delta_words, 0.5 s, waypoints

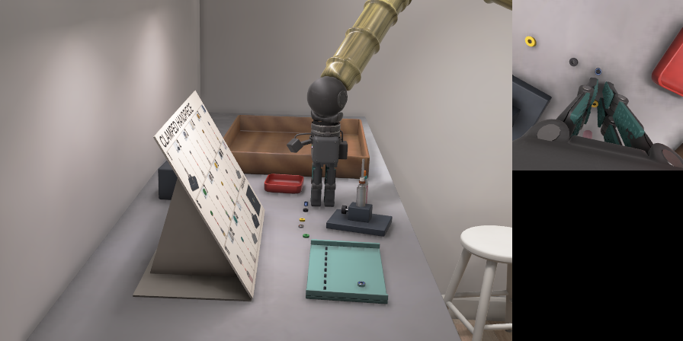R 158 479 1444, 0 100 1, 3 -1 100, 12. Camera 497, 0 28 96, 100 -2 0

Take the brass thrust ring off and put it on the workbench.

R up 17 tipaway 0 open 11
